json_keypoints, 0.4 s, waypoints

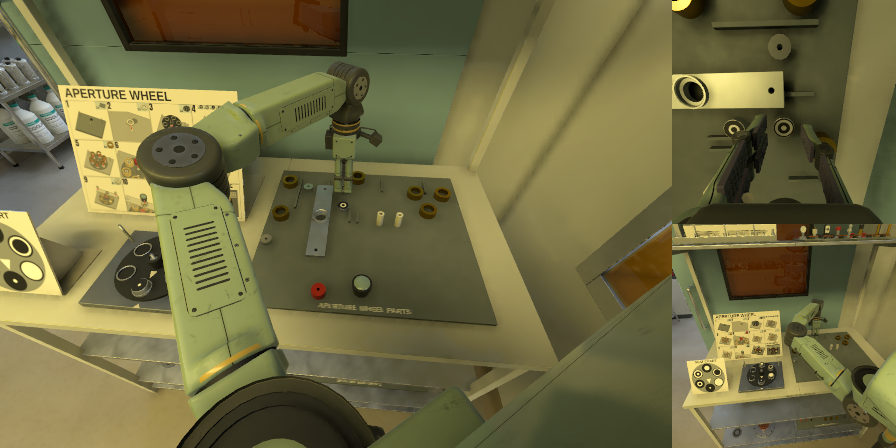R 725 -336 850, 0 0 -100, 82 -57 0, 43. Base. Camera 226 -38 1310, 59 -32 -74, -48 -88 0
{"arm": {"points": [724.9, -336.2, 970.4, 699.1, -317.9, 850.4, 750.9, -353.8, 850.3]}, "base": [0.0, 0.0, 0.000]}

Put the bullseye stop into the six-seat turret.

{"arm": {"points": [724.8, -335.9, 952.6, 699.0, -317.7, 832.7, 750.7, -353.7, 832.6]}, "base": [0.1, 0.0, 0.000]}
